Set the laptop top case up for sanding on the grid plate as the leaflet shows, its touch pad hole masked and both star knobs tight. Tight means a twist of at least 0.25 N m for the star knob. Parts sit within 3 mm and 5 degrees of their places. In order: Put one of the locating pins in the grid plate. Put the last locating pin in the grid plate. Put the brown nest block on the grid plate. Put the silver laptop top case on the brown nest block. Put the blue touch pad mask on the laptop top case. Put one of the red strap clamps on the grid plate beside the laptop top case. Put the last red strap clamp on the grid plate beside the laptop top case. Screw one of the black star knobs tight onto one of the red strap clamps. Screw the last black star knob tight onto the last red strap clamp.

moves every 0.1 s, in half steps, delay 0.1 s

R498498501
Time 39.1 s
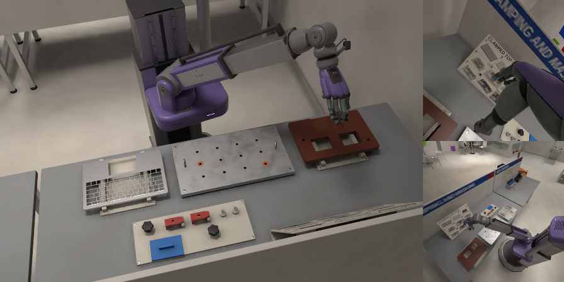C551 R587738479500600500538500407093t515490622i521603619m504605623r487605619l472601598e555703514

R498496501
R498488500e500490498
R496480499e500482500
R496472499e500474500
R498464501e500466500
R498454501e502458500
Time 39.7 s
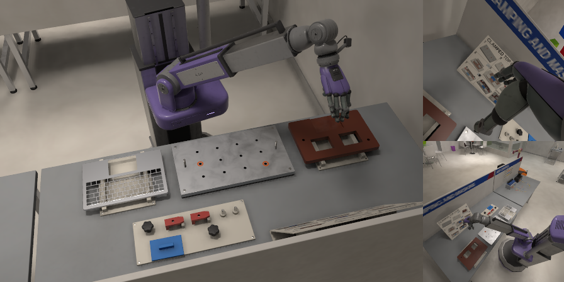C551 R587735479500600500538500407093t515490622i521603619m504605623r487605619l472601598e555699514

R498452501e501454502
R496456501e500458500
R496456501e500458500
R498454500e502456500
R498452500e502454500
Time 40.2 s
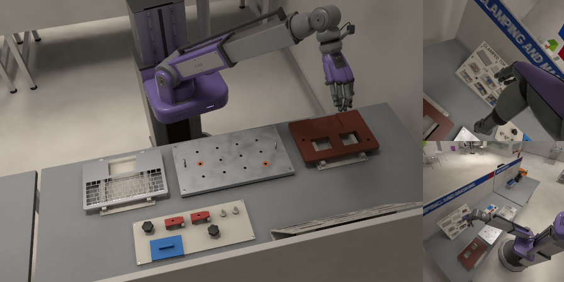C551 R587723479500600500538500407093t515490622i521603619m504605623r487605619l472601598e555688514

R498456501e500458500
R496460501e500462500
R498458501e500460500
R498454500e502456500
R498456500e502458500
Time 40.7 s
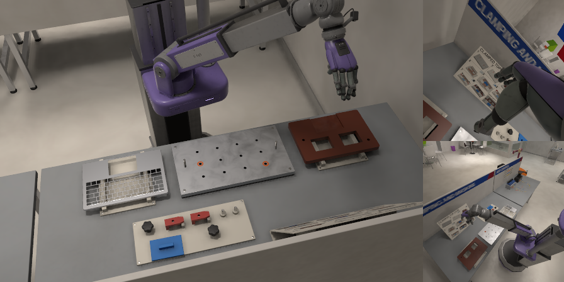C551 R587712479500600500538500407093t515490622i521603619m504605623r487605619l472601598e555676514

R496462501e500464500
R496458501e500460502
R496454501e500456500
R498452500e502454500
R498456500e502458499
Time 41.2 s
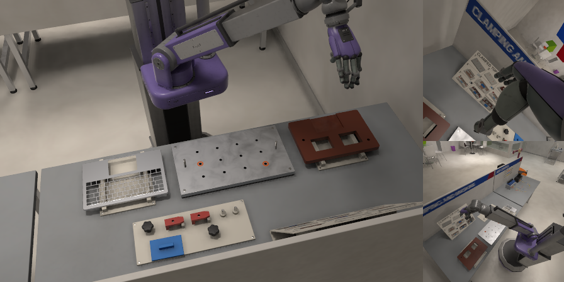C551 R587701479500600500538500407093t515490622i521603619m504605623r487605619l472601598e555665514

R498452501e502456500
R496462501e501464502
R496462501e500464500
R496456499e500458500
R498454501e502456500
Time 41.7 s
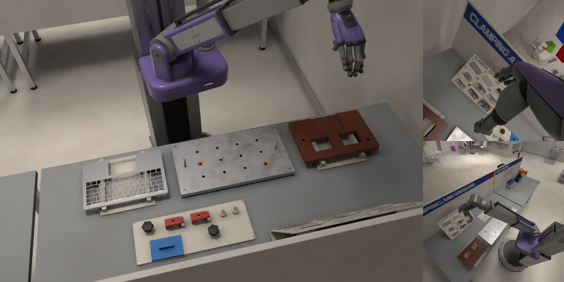C551 R587690479500600500538500407093t515490622i521603619m504605623r487605619l472601598e555654514

R498454501e502456500
R498452501e500454500
R496456499e502458500
R496456499e500458500
R496460501e500462500
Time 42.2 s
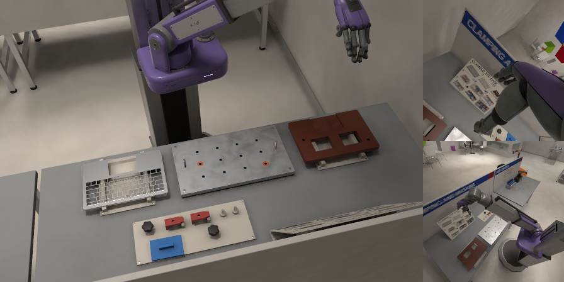C551 R587678479500600500538500407093t515490622i521603619m504605623r487605619l472601598e555642514

R498464501e502466500
R498470501e502472500
R498480501
R496490501
hold
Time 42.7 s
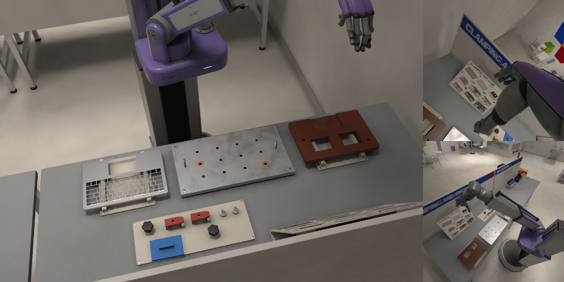C551 R587670479500600500538500407093t515490622i521603619m504605623r487605619l472601598e555634514

R496494499
hold
hold
hold
B495501500
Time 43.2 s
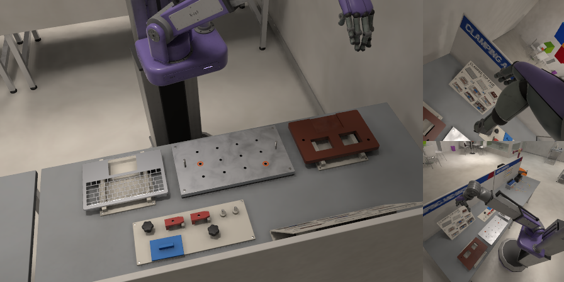C551 R587670479500600500538500407093t515490622i521603619m504605623r487605619l472601598e555634514

B484504500
B470507500
B458509500
B449511500
B443512500
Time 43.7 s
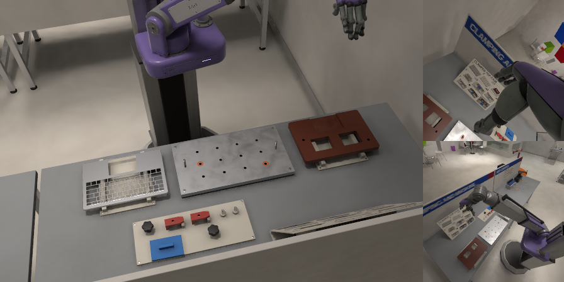C551 R584669493500600500538500407093t515490622i521603619m504605623r487605619l472601598e553634526

B443512500
B447512500
B453511500
B464508500
B478505500
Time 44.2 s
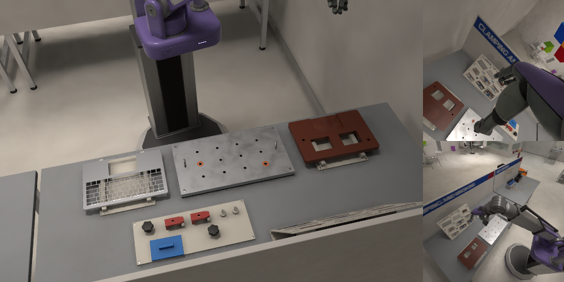C551 R579669522500600500538500407093t515490622i521603619m504605623r487605619l472601598e548634555

hold
hold
hold
hold
hold
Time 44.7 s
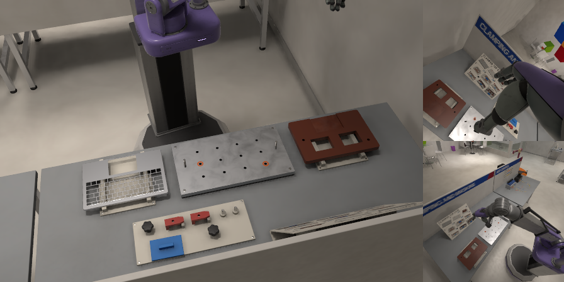C551 R579670525500600500538500407093t515490622i521603619m504605623r487605619l472601598e547634560

Rm500498500
Ri498500500m500480500r500490503l500497501
Ri496500500m500457492r500466500l501481506
Ri495500499m502440473r502438482l505453501
Rm502453468r503441465l509438479
